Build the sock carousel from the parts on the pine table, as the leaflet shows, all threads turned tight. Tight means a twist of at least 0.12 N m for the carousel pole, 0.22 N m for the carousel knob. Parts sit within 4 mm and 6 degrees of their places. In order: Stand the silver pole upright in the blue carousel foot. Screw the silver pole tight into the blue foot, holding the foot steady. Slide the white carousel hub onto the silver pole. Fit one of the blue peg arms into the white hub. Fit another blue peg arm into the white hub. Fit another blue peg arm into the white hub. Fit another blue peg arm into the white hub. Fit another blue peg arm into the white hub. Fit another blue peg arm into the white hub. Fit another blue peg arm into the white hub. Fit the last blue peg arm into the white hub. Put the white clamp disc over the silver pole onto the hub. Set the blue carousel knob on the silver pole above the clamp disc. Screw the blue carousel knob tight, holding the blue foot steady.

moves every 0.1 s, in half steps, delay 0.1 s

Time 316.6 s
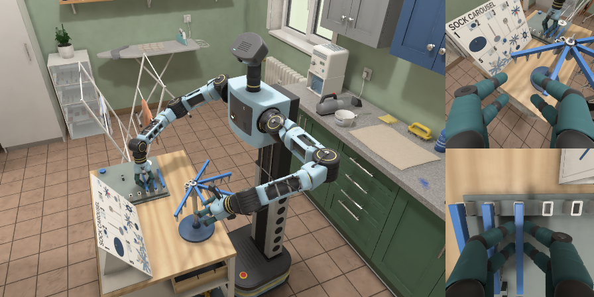C535 R399775560506599485407500463005t519489630i519510631m481510630r481489630e439700628 L483708447435564541553500585034t518525631i519475631m481475631r481525631e586668462

R502484503i500468479
R501472504
R500460503
R501440502
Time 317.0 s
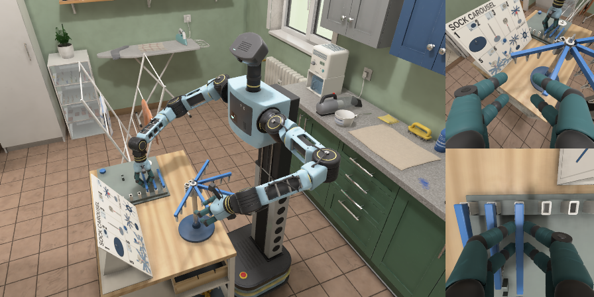C535 R399772560506599485407500463005t519489630i519510631m481510630r481489630e439700629 L483708447435564541553500585034t518525631i519475631m481475631r481525631e586668462

R509422499
R525412487502498503500e486466515
R546412472503498505500e486466505
R568418457506498508500
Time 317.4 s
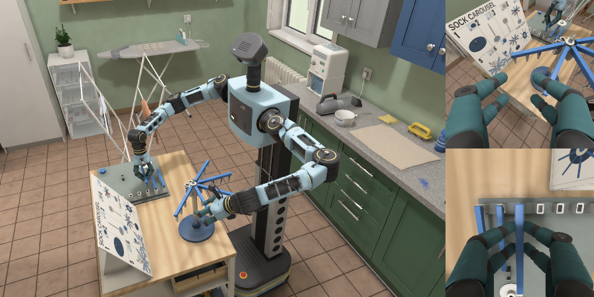C535 R401760559505599486407499462005t519489630i519510631m481510630r481489630e438696633 L483708447435564541553500585034t518525631i519475631m481475631r481525631e586668462

R581424445507498510500
R589428439508496511500
R591428438508496511500
R590428441507496510500
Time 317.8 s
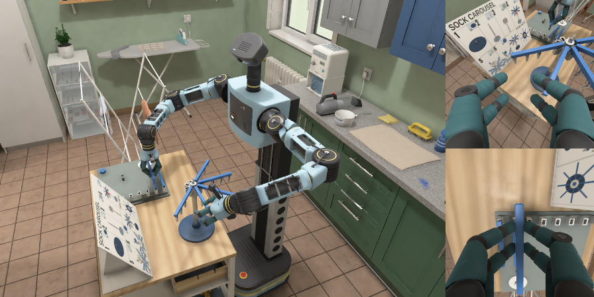C535 R414747550498599490408494461005t519489630i519510631m481510630r481489630e436691631 L483708447435564541553500585034t518525631i519475631m481475631r481525631e586668462

R589428442506496505500
R589428442504496502500
R589428442502496499500e501472433
R587428443499496496500
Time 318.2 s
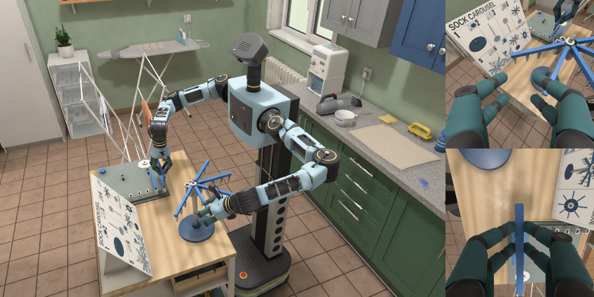C535 R429734539495600493409492459005t519489630i519510631m481510630r481489630e435688621 L483708447435564541553500585034t518525631i519475631m481475631r481525631e586668462

R587428443498496494500
R585428444496496491500
R585426444495494489500
R587428443495494486500
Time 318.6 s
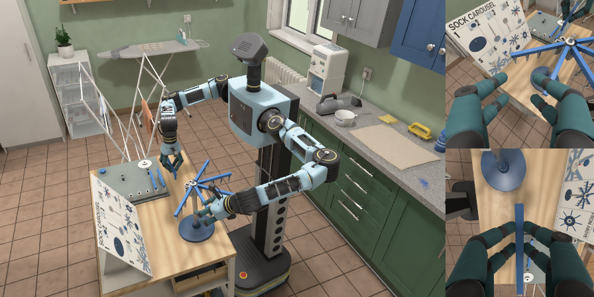C535 R444722529498600492410495457005t519489630i519510631m481510630r481489630e436684610 L483708447435564541553500585034t518525631i519475631m481475631r481525631e586668462

R586436441495494489500
R572462446496496491500
R554488455
R532504472t500520490
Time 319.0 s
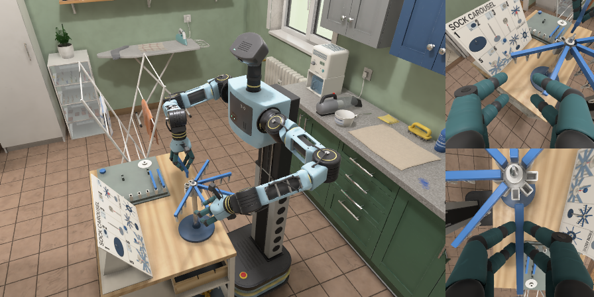C535 R458713519505599489411499454005t519489630i519510631m481510630r481489630e440680598 L484708447435564541553500585034t518525631i519475631m481475631r481525631e586668462

hold
hold
hold
hold
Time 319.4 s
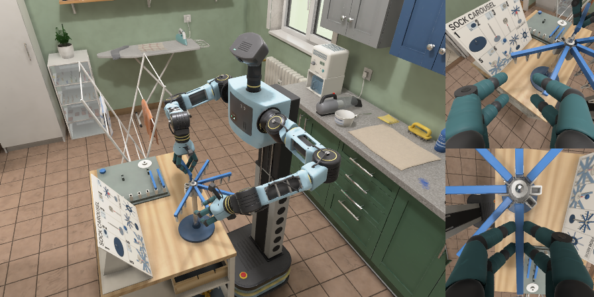C535 R460714516505599489411500454005t519489630i519510631m481510630r481489630e442680595 L483708447435564541553500585034t518525631i519475631m481475631r481525631e586668462

hold
hold
hold
R500500503
hold
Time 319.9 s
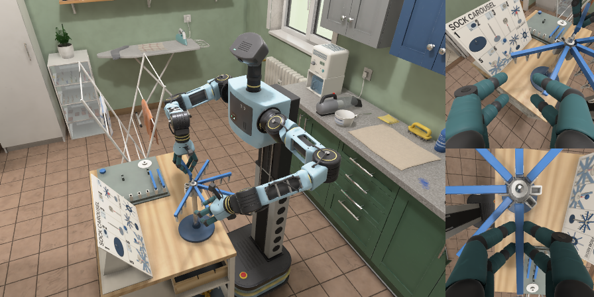C535 R460714516505599489411500454005t519489630i519510631m481510630r481489630e442680595 L484708447435564541553500585034t518525631i519475631m481475631r481525631e586668462

hold
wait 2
R501502502500502500500
R503504500
R503508500502502499500
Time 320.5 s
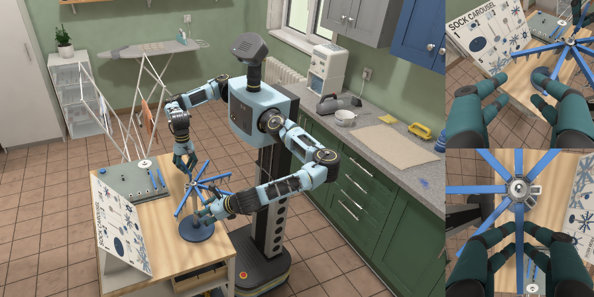C535 R460714516505599489411500454005t519489630i519510631m481510630r481489630e442680595 L483708447435564541553500585034t518525631i519475631m481475631r481525631e586668462

R503510500
R501512502
R502514503
R501514504
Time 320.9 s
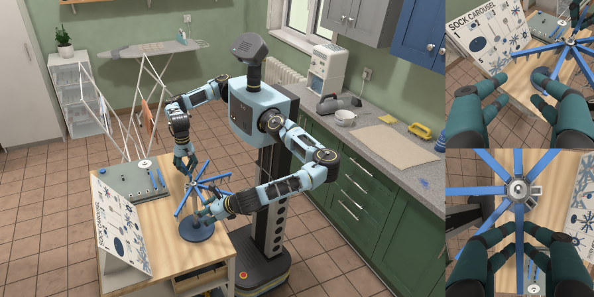C535 R460716515506599490411501455005t519489630i519510631m481510630r481489630e443681594 L483708447435564541553500585034t518525631i519475631m481475631r481525631e586668462

R501514504
R502514503
R502514503
R502514503
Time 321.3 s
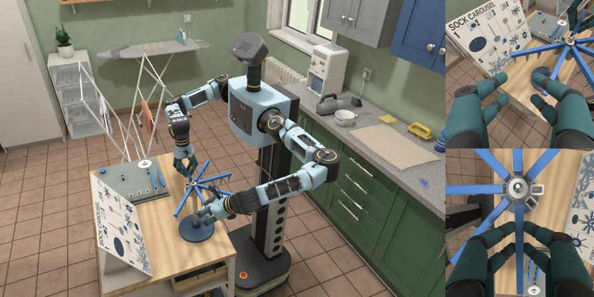C535 R460718515506599490411500455005t519489630i519510631m481510630r481489630e443682595 L483708447435564541553500585034t518525631i519475631m481475631r481525631e586668462

R501512504
R500512503
R501512502
hold
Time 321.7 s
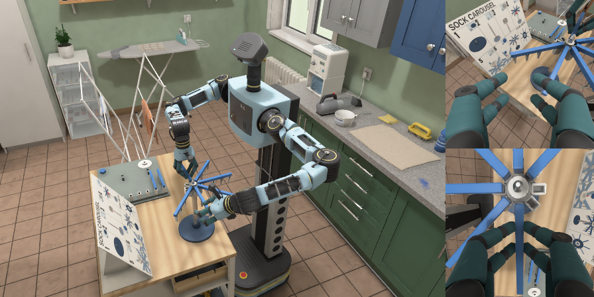C535 R460721516506599490411500455005t519489630i519510631m481510630r481489630e443684595 L483708447435564541553500585034t518525631i519475631m481475631r481525631e586668462

R502504503
hold
hold
R509500506498516501500e497496502
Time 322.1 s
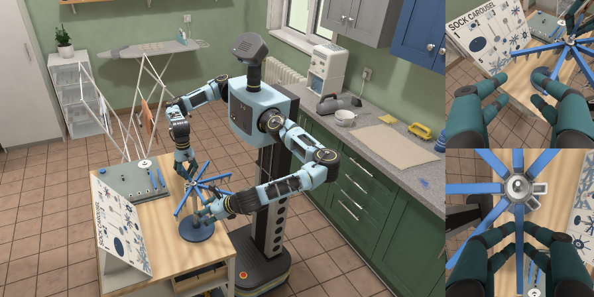C535 R460722516506599489411500455005t519489630i519510631m481510630r481489630e443684595 L483708447435564541553500585034t518525631i519475631m481475631r481525631e586668462

R517500510498530501500
R525500511498542501500
R528500512500546500500
R529500509502546499500
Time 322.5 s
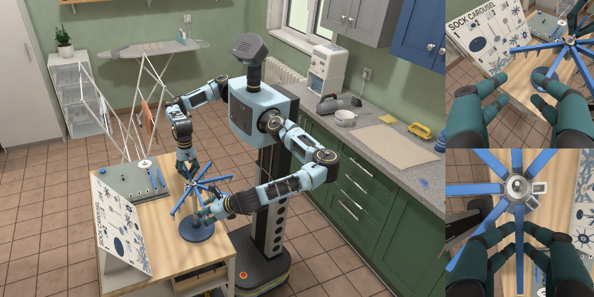C535 R462722516504599488405499468005t519489630i519510631m481510630r481489630e442684596 L483708447435564541553500585034t518525631i519475631m481475631r481525631e586668462

R530500508502546499500
R531500505500546500500
R530500504500548500500
R530500501500546500500
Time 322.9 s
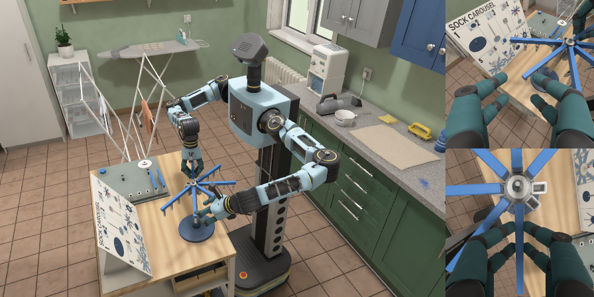C535 R467722517500599488400500495005t519489630i519510631m481510630r481489630e443686595 L483708447435564541553500585034t518525631i519475631m481475631r481525631e586668462

R529500499500546500500
R530500498500546500500
R527500496500544500500t500515493i500474485m500476486r500525486
R520500498500530500500t500505498i500491496m500491496r500509496
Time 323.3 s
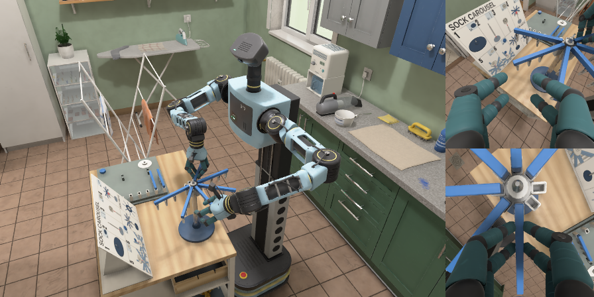C535 R472722517497599488403500522005t519489630i519510631m481510630r481489630e445687592 L483708447435564541553500585034t518525631i519475631m481475631r481525631e586668462

R510498500500516500500t500499500i500501500m500501500r500499500
Rt500497500i500503500m500503500r500497500
R501494502t500496500i500503500m500503500r500496500
R500472503e497474495
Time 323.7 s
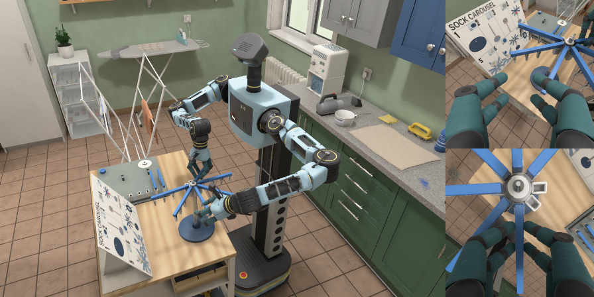C535 R474722516495599488407500536010t519487630i519513631m481513631r481486631e446687590 L484708447435564541553500585034t518525631i519475631m481475631r481525631e586668462

R495446506t500499500i500503500m500502500e489448498
R469440522t500499500i500503500m500503500e472434522
R440452540r500499500e462442544
R413476557t500499501e457466567
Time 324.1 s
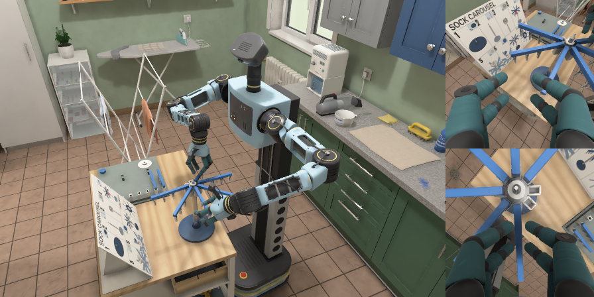C535 R473715517495599488407500536016t519484630i519516631m481515631r481484631e445681591 L484708447435564541553500585034t518525631i519475631m481475631r481525631e586668462

R397496566500498497500i500501500e459492583
R396520571497490492500e464518597
R403538574492478486500e469530608
R411554575489470481500e478540614
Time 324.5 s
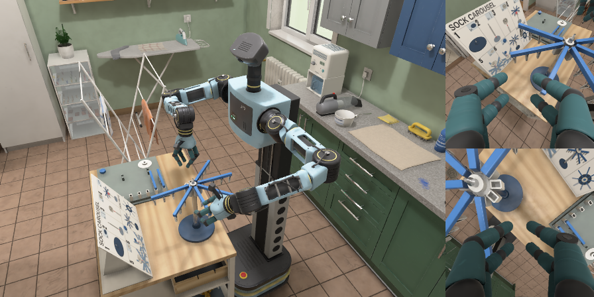C535 R457713527497599488406501534018t519483631i519517631m481517631r481483631e437678605 L483708447435564541553500585034t518525631i519475631m481475631r481525631e586668462

R415562577488466479500e490548613
R418570578486466480500
R418574575487466485500
R421576571489466491500
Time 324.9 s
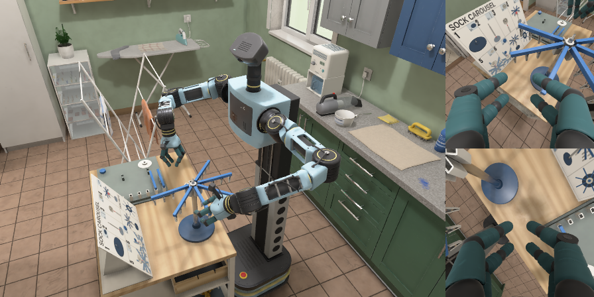C535 R442723539512598481402514515018t519483631i519517631m481517631r481483631e434685625 L483708447435564541553500585034t518525631i519475631m481475631r481525631e586668462

R423578567490466497500
R423582564493466505500
R425586561496466512500
R427588559499464520500
